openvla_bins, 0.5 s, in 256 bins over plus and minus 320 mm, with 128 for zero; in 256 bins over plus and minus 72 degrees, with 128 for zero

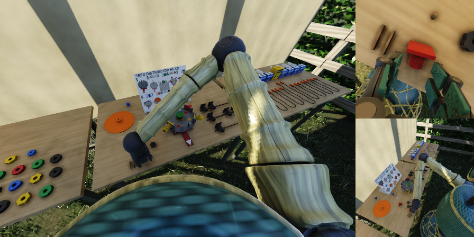R -189 229 660, -7 58 81, 83 -41 37, 50. Base. Head -4 48. Camera 1492, 0 -67 -74

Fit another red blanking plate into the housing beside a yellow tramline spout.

128 133 134 128 128 128 115 128 128 128 128 128
